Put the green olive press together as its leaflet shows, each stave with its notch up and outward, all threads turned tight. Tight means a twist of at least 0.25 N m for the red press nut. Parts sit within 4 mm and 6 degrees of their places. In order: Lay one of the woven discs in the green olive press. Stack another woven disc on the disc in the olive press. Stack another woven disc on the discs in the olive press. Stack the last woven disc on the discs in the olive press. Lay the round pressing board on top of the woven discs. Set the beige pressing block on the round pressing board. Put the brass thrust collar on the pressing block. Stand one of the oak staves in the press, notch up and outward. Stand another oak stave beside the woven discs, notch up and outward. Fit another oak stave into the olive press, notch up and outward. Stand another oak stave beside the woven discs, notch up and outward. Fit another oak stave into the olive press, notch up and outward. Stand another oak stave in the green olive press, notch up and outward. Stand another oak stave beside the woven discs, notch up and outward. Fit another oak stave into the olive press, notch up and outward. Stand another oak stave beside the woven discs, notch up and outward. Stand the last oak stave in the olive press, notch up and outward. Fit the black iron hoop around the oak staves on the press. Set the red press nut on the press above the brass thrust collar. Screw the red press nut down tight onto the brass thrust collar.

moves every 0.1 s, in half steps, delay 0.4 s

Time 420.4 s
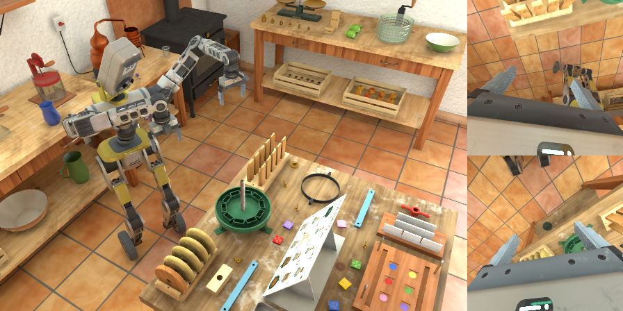C543 R419760550500600500581500558110e351716529 L489748618500600500419500442110e448706676

hold
B505500504
B517500513
B532501525
B545502536
R504502498 L504504498 B554502543
L502502501 B556502544
B552502541
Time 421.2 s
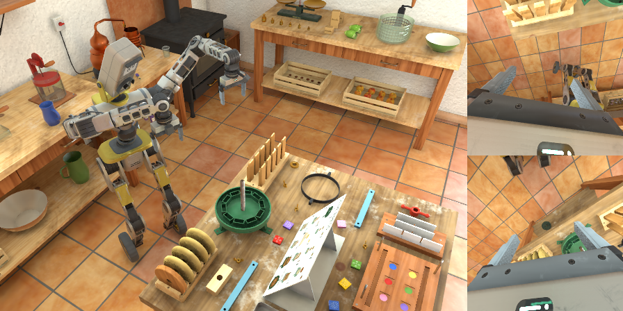C543 R423759549500600500580500560110e354716527 L491748619500600500420500440110e449706676

B543501534
B529501524
B513500511
R496498502
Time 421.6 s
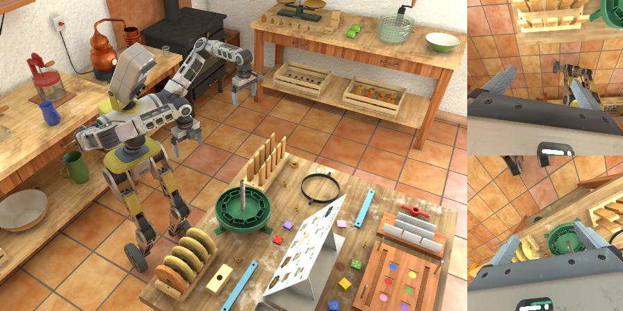C543 R446760541500600500572500570110e379716512 L505748619500600500428500430110e455706671

hold
L498498499
hold
hold
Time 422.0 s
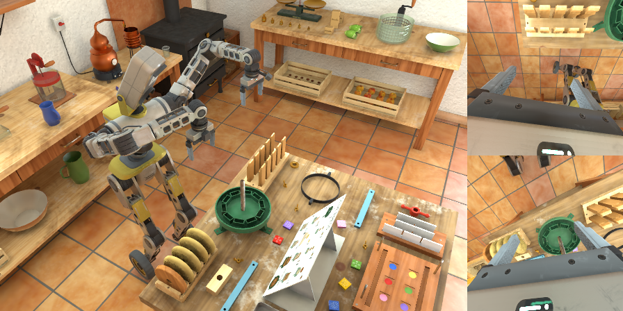C543 R458760539500600500567500574110e395716504 L512748619500600500433500426110e460706668

hold
R498510486500520497460
R497522468501542496460
R495534451503564492460
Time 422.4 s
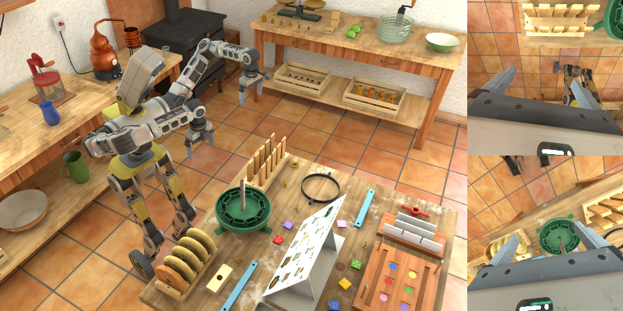C543 R457760539500600500568500574110e394716504 L511748620500600500432500426110e460706668

R495544438503582490463
R493550427503596487500
R492554421503604487500e453500459
R491556420503606487500e456498466
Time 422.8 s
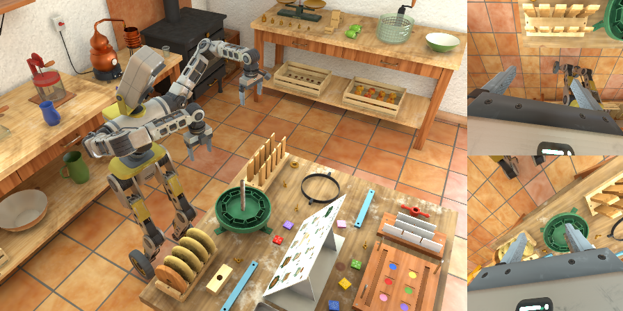C543 R456763534502600500581498558068e393716501 L511748620500600500432500426110e460706668

R491554420504608485500e459502471
R492554418508608483500e460508470
R490554417513606483500e462510471
R491556420517604481500
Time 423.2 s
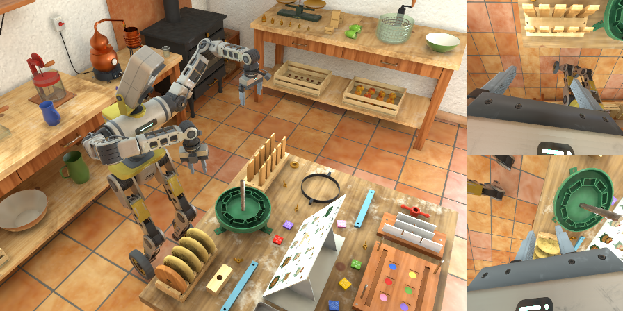C543 R455774519511599497599489491041e384717492 L511748619500600500432500426110e460706668

R491554420519604479500
R491554420519604479500
R491552420517602478500
R492548428516592479500
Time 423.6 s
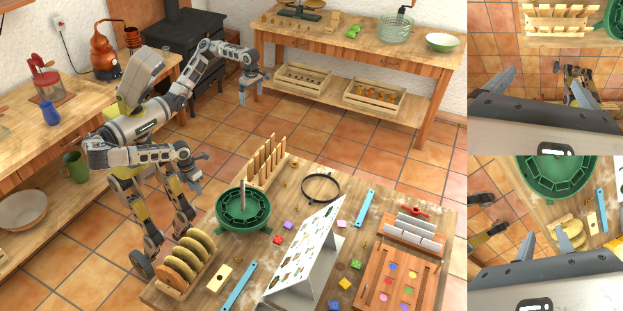C543 R452786501519598492561482423041e375719486 L511748619500600500432500426110e460706668

R493542440513580483500e487512490
R495532454511560489500
R497520468507542490500
R498510483504522495500e493512492
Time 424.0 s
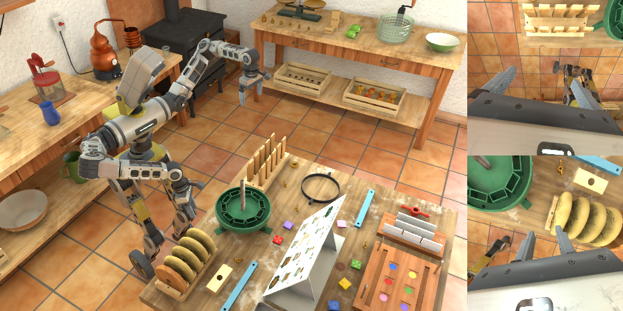C543 R450797484527595488489490401041e368723480 L511748619500600500432500426110e460706668

R499504494501508498500
hold
hold
hold
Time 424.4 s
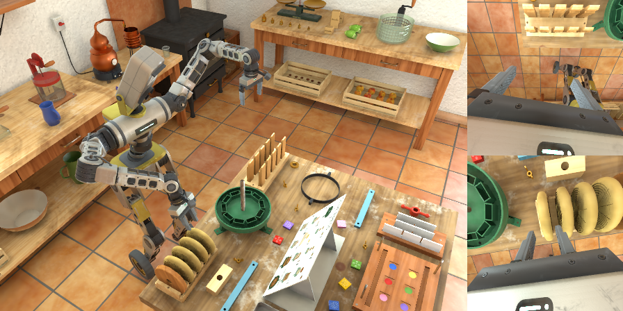C543 R449803475530594483451500413041e366726478 L511748619500600500432500426110e460706668

hold
R507520498
R512542494
R516552492500498500500
R515544494
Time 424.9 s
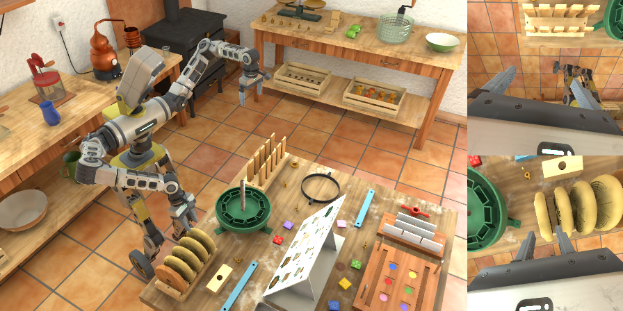C543 R449803475530594483450500414041e365727478 L511748620500600500432500426110e460706668

R508526496
hold
R500502500
R500500500500500500460
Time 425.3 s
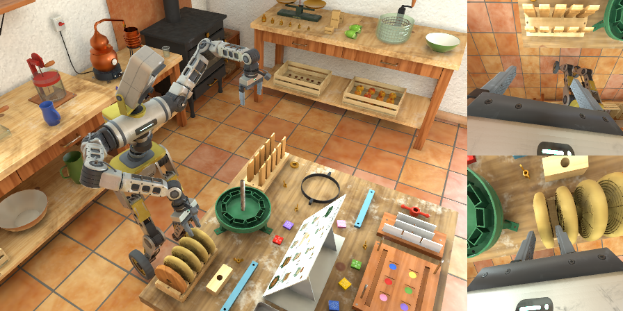C543 R452811474530594483451500413041e368731477 L511748619500600500432500426110e460706668

hold
R500500500
hold
hold
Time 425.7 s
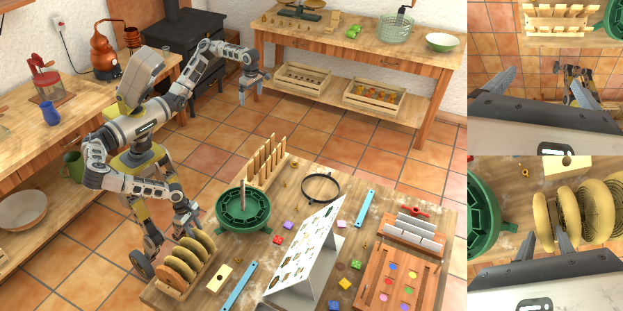C543 R452814474530594483451500413038e370733477 L511748620500600500432500426110e460706668

hold
R500468500
R500432500
R503398500501500498500
R505388504505502496500e477458507
R520402510521506483500e473476499
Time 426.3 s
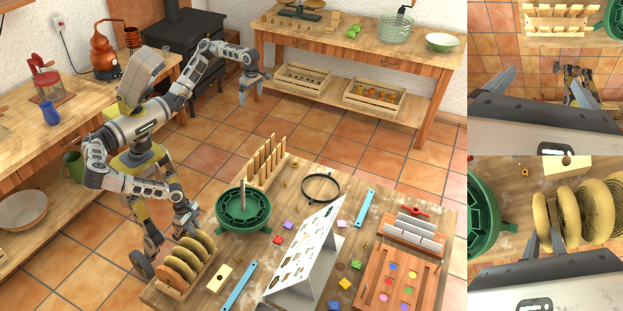C543 R452814474530594483451500413023e370733477 L511748619500600500432500426110e460706668

R540426520540510468500e467508487
R558438529559512452500
R569434535572516439500
R573428536580518435500
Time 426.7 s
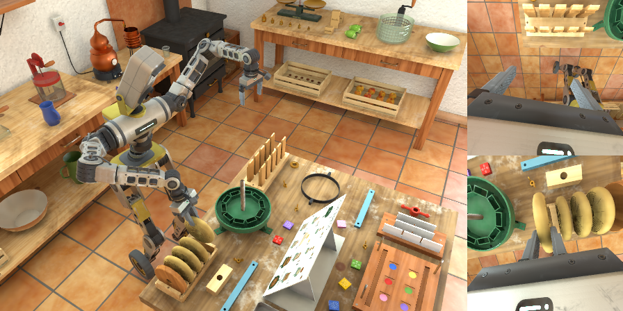C543 R453793474532594486450504414023e366726478 L511748619500600500432500426110e460706668

R574424534581520434500
R572428535579518437500
R565440540572518442500
R555470553554514456500
